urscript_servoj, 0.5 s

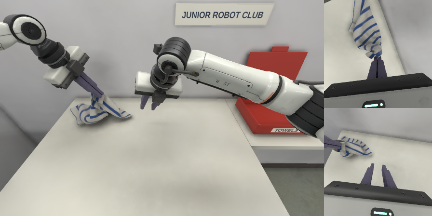R joints 85 15 -76 91 -114 79 -112, 560 51 918, 42 30 -86, 16 -95 -25, 30. L joints 112 48 -108 83 108 -65 99, 603 243 944, 33 -28 -90, 85 -33 41, 2. Torso joints 271. Base. Head 0 40. Camera 155 0 1249, 76 0 -64, 0 -100 0
servoj([1.4827, 0.2604, -1.3183, 1.5802, -1.9947, 1.3736, -1.9560]) # right
rq_move(195) # right
servoj([1.9545, 0.8457, -1.8904, 1.4563, 1.8868, -1.1354, 1.7265]) # left
rq_move(251) # left
set_torso([0.271])
set_base([0.000, 0.000, 0.0000])
set_head([-0.0006, 0.7009])

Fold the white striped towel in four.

servoj([1.4576, 0.0818, -1.4170, 1.3145, -2.0319, 1.2087, -2.3181]) # right
servoj([1.9353, 0.8605, -1.8802, 1.4319, 1.9078, -1.1423, 1.6740]) # left
rq_move(255) # left
set_base([0.000, 0.000, 0.0001])
set_head([-0.0021, 0.7006])
